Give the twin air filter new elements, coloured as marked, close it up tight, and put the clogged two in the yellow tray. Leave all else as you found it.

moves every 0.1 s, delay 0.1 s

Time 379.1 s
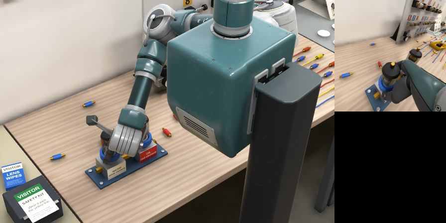C539 R454760526458589516536500593051t514514624i523580625m506580625r490540563l479540557e495672552

R497500497501538501500t504540488i499478496m500481495l500500498e504532482
R496499497501549501500t504535491i499482497m500483496r500500497l500500498e512548476
R495500498500555500500t503528494i499485498m500487497l500500498e511548469
R496500499501557500500t504522496i499488499m500489498r500501497l500501498e497526468
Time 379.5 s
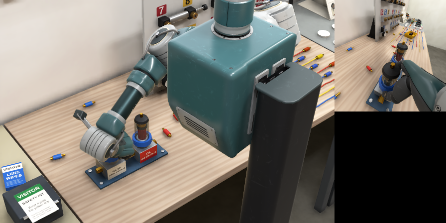C539 R454760526469589533574501567051t513514624i524580625m506580625r490540560l479540555e497684546

R496500500501557500500t503517497i499491499m500491498l500501498e486506472
R495500501501557500500t503515498i499492499m500493499r500501498l500501498e483497477
R495500502501557500500m500492499r500501498e486497481
R496500502501556500500t504522497i499487499m500488498r500501499l500501499e488493487
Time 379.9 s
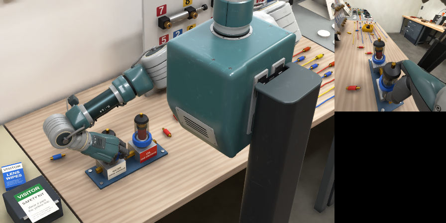C539 R453760526507589545599500484052t513514624i524581626m506581625r490541557l478541552e494690534

R497500503500556500500t505530493i499483497m500483496r500501499e491490497
R497500504500557500500t505534492i499482497m500483496r500502499
R498500505501557500500e508495519
R499500505501556501500t504532493e521499535
